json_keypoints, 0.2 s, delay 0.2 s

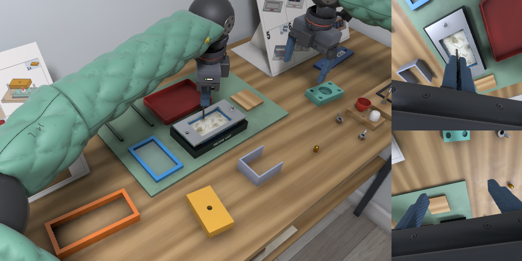R 718 -489 138, 0 0 -100, -100 -1 0, 100. L 771 -199 132, 3 -5 -100, 79 -61 5, 4. Base. Camera 302 246 667, 53 -48 -70, -63 -78 6
{"right": {"points": [717.2, -489.7, 258.1, 777.8, -489.0, 138.4, 657.5, -489.8, 137.9]}, "left": {"points": [767.8, -192.7, 251.5, 780.3, -206.3, 132.3, 761.7, -191.9, 131.1]}, "base": [0.0, 0.0, 0.000]}

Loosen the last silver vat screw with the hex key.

{"right": {"points": [717.4, -489.7, 258.0, 778.0, -489.0, 138.2, 657.7, -489.9, 137.8]}, "left": {"points": [768.8, -170.7, 253.2, 770.7, -186.6, 133.9, 770.5, -166.6, 132.9]}, "base": [0.0, 0.1, 0.000]}
